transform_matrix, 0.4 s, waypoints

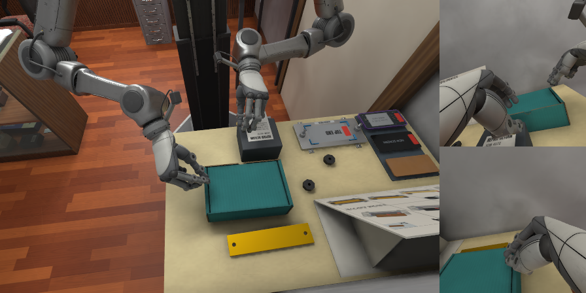R 573 -117 924, 30 66 -69, 92 -38 3, 0, tips 18 47 133, 26 57 136, 6 50 133, -11 44 65. L 444 23 937, 53 -29 -80, -85 -14 -51, 32, tips 15 -27 134, 25 -74 135, 7 -75 136, -11 -43 72. Base. Camera 810 -116 1423, -54 10 -84, 22 98 -2
right matrix: 0.241 0.924 0.296 0.573 0.645 -0.381 0.663 -0.117 0.725 0.031 -0.688 0.924; gripper: 0.000; thumb: 0.018 0.047 0.133; index: 0.026 0.057 0.136; middle: 0.006 0.050 0.133; ring: -0.011 0.044 0.065
left matrix: -0.036 -0.849 0.526 0.444 -0.947 -0.140 -0.290 0.023 0.320 -0.509 -0.799 0.937; gripper: 0.032; thumb: 0.015 -0.027 0.134; index: 0.025 -0.074 0.135; middle: 0.007 -0.075 0.136; ring: -0.011 -0.043 0.072
base: 0.000 0.000 0.000

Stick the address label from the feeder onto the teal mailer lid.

right matrix: 0.258 0.924 0.281 0.578 0.621 -0.381 0.685 -0.119 0.741 -0.002 -0.672 0.925; index: 0.025 0.054 0.135; middle: 0.007 0.053 0.135; ring: -0.011 0.045 0.065
left matrix: -0.095 -0.723 0.685 0.351 -0.986 -0.027 -0.165 0.072 0.138 -0.691 -0.710 0.925; thumb: 0.014 -0.026 0.134
